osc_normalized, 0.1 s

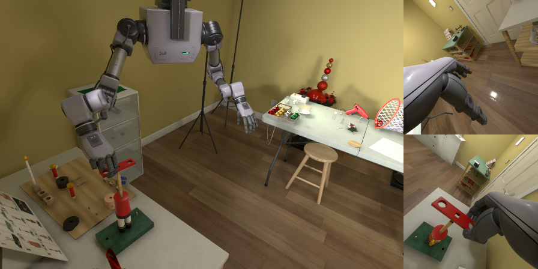R 621 -403 359, 2 1 -100, 90 44 2, 25, tips 15 28 124, 22 69 125, 5 67 126, -12 42 56, -28 40 51. L 306 344 240, 10 12 -99, -99 6 -9, 96, tips 15 12 123, 26 -105 124, 5 -106 125, -16 -106 122, -40 -102 103. Base. Camera 1309 -399 898, -77 37 -51, 39 92 7

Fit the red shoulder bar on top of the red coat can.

[-0.003, -0.002, -0.006, 0.011, -0.004, 0.024, 0.78, 0.000, 0.000, 0.000, 0.000, 0.000, 0.000, 0.000, 0.000, 0.000, 0.000, 0.000, 0.000, 0.000, 0.000, 0.000, 0.000, 0.000, 0.000, 0.000, 0.000, 0.000, -1.00, 0.000, 0.000, 0.000, 0.000, 0.000, 0.000, 0.000, 0.000, 0.000, 0.000, 0.000, 0.000, 0.000, 0.000, 0.000, 0.000, 0.000, 0.000]
